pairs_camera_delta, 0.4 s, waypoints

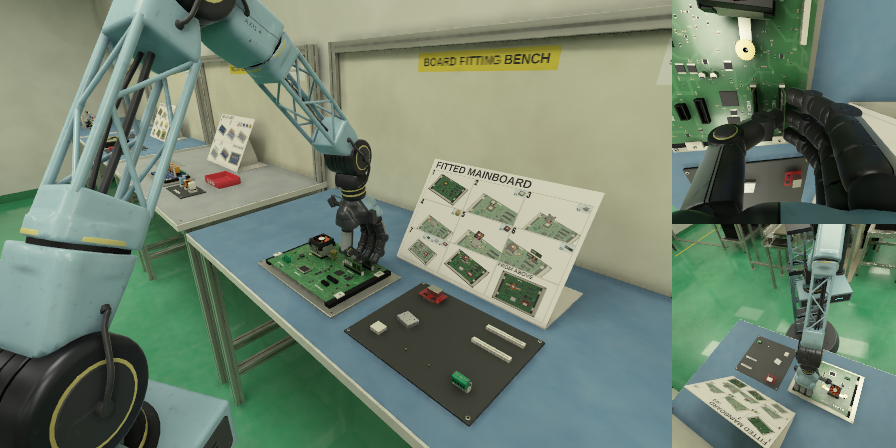R 73 83 970, 16 86 49, 76 -42 49, 0, tips 0 -12 174, 30 8 177, 0 9 177, -30 9 177. Base. Camera 527, -5 -91 -41

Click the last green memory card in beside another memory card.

position x=+0 y=-2 z=-1 rotation rx=-0.3 ry=+0.2 rz=-0.4 thumb thumb_x=+0 thumb_y=+20 thumb_z=-10 index index_x=+0 index_y=-12 index_z=-5 middle middle_x=+0 middle_y=-13 middle_z=-6 ring ring_x=+0 ring_y=-11 ring_z=-4 | base forward=+0 left=+0 turn_left=+0.0
